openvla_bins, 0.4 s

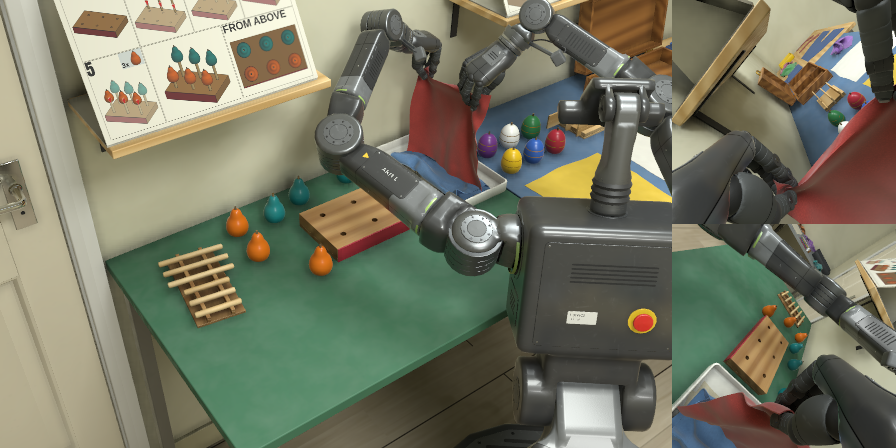R 306 -266 1682, -17 60 78, -82 35 -45, 0, tips 16 42 125, 21 53 126, 4 49 127, -12 47 122, -28 48 110. L 214 -355 1804, 13 58 80, -79 54 -27, 0, tips 15 -40 123, 22 -53 126, 4 -51 125, -13 -47 122, -27 -49 109. Base. Camera 1083, 0 -78 -62

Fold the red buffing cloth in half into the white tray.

141 119 130 128 128 128 1 128 128 128 128 128 128 128 128 128 128 128 128 128 128 128 144 119 134 127 154 108 0 128 128 128 128 128 128 128 128 128 128 128 128 128 128 128 128 128 128
